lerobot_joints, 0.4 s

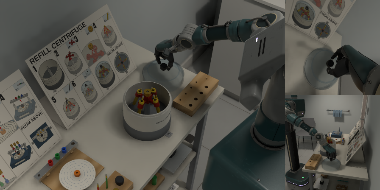R joints 84 49 -119 62 87 -23 23, 676 -362 77, -1 0 -100, 100 1 -1, 21, tips 15 22 124, 15 72 126, 6 44 74, -9 40 66, -21 39 59. Torso joints 752. Base. Camera -114 509 1169, 49 -47 -74, -68 -73 1
{"j1.pos": 84.1, "j2.pos": 48.5, "j3.pos": -119.2, "j4.pos": 62.2, "j5.pos": 87.2, "j6.pos": -23.2, "j7.pos": 23.4, "grip.pos": 22, "thumb_x.pos": 15.2, "thumb_y.pos": 21.5, "thumb_z.pos": 124.2, "index_x.pos": 15.4, "index_y.pos": 71.5, "index_z.pos": 125.7, "middle_x.pos": 6.0, "middle_y.pos": 44.0, "middle_z.pos": 73.8, "ring_x.pos": -9.5, "ring_y.pos": 40.1, "ring_z.pos": 65.8, "little_x.pos": -21.0, "little_y.pos": 38.9, "little_z.pos": 59.2, "t1.pos": 751.9, "forward.pos": 0.0, "left.pos": 0.0, "turn_left.pos": 0.0}

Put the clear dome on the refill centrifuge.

{"j1.pos": 83.2, "j2.pos": 48.1, "j3.pos": -119.0, "j4.pos": 61.4, "j5.pos": 87.2, "j6.pos": -22.6, "j7.pos": 23.1, "grip.pos": 12, "thumb_x.pos": 15.4, "thumb_y.pos": 27.3, "thumb_z.pos": 124.2, "index_x.pos": 15.5, "index_y.pos": 62.2, "index_z.pos": 125.7, "middle_x.pos": 6.0, "middle_y.pos": 44.1, "middle_z.pos": 73.3, "ring_x.pos": -9.5, "ring_y.pos": 40.2, "ring_z.pos": 65.4, "little_x.pos": -21.3, "little_y.pos": 39.3, "little_z.pos": 58.9, "t1.pos": 751.9, "forward.pos": 0.0, "left.pos": 0.0, "turn_left.pos": 0.0}
